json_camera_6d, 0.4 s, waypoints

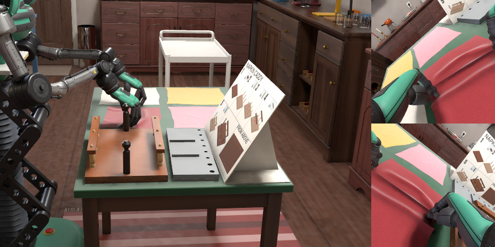R -208 -6 1825, -6 92 38, 100 5 5, 0, tips 12 52 123, 22 48 125, 3 58 127, -12 47 122, -27 49 110. L -214 -73 2015, -6 95 30, -100 -4 -5, 0, tips 10 -57 118, 20 -42 122, 4 -68 125, -13 -54 122, -27 -56 109. Base. Camera 1406, 3 -94 -34
{"right": {"position": [-0.208, -0.006, 1.825], "rotation": [-0.029, -0.382, 0.924, 0.998, 0.045, 0.050], "gripper": 0.000, "thumb": [0.012, 0.052, 0.123], "index": [0.022, 0.048, 0.125], "middle": [0.003, 0.058, 0.127], "ring": [-0.012, 0.047, 0.122], "little": [-0.027, 0.049, 0.110]}, "left": {"position": [-0.214, -0.073, 2.015], "rotation": [0.032, 0.306, -0.951, -0.998, -0.043, -0.047], "gripper": 0.000, "thumb": [0.010, -0.057, 0.118], "index": [0.020, -0.042, 0.122], "middle": [0.004, -0.068, 0.125], "ring": [-0.013, -0.054, 0.122], "little": [-0.027, -0.056, 0.109]}, "base": [0.000, 0.000, 0.000]}

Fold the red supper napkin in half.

{"right": {"position": [-0.208, -0.015, 1.823], "rotation": [-0.029, -0.383, 0.923, 0.998, 0.047, 0.051], "gripper": 0.000, "thumb": [0.020, 0.085, 0.104], "index": [0.018, 0.028, 0.115], "middle": [0.005, 0.045, 0.120], "ring": [-0.012, 0.047, 0.122], "little": [-0.027, 0.049, 0.110]}, "left": {"position": [-0.214, -0.082, 2.012], "rotation": [0.032, 0.306, -0.952, -0.998, -0.044, -0.047], "gripper": 0.000, "thumb": [0.019, -0.078, 0.105], "index": [0.019, -0.029, 0.115], "middle": [0.004, -0.061, 0.122], "ring": [-0.013, -0.054, 0.122], "little": [-0.027, -0.056, 0.109]}, "base": [0.000, 0.000, 0.000]}
